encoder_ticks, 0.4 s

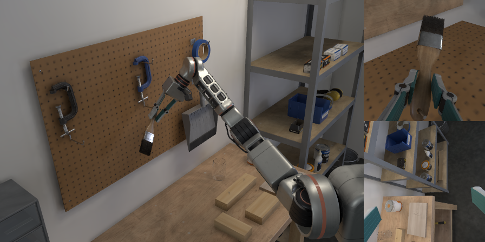R joints 152 48 -84 101 -124 136 44, 426 -288 651, 68 0 -73, -45 -78 -42, 144. L joints 105 19 30 38 -32 -127 1, 540 772 524, -5 64 -77, -31 72 62, 26. Torso joints 356. Camera -839 732 1176, 89 -5 -44, -7 -100 -4
3774,2595,1095,3202,634,3596,2546,144,3248,2269,2387,2486,1681,601,2059,26,356

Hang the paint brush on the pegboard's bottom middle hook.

3774,2595,1095,3203,634,3596,2546,144,3221,2242,2450,2610,1711,625,2125,0,356
